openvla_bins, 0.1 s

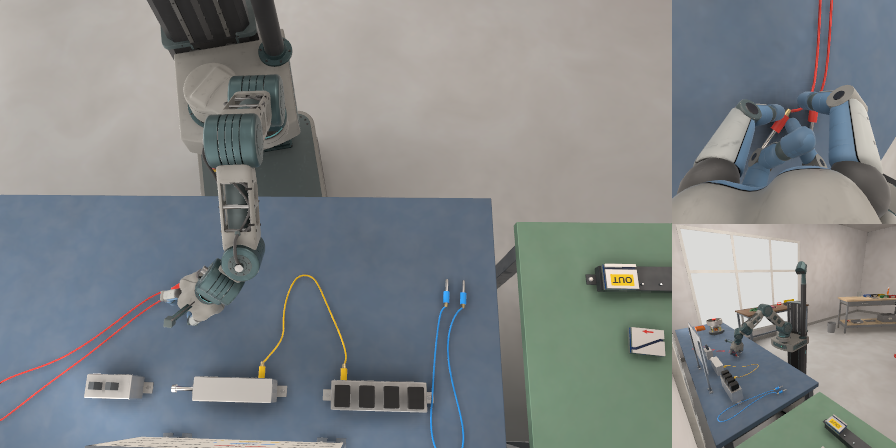R -339 182 1297, -45 27 85, 2 -95 31, 8, tips 0 -12 158, 37 0 157, 0 15 158, 24 0 99. Base. Camera 1292, -5 -30 -95

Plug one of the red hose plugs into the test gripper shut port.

130 128 128 129 134 136 7 128 128 128 128 128 128 128 128 128 128 128 128 128 128 128
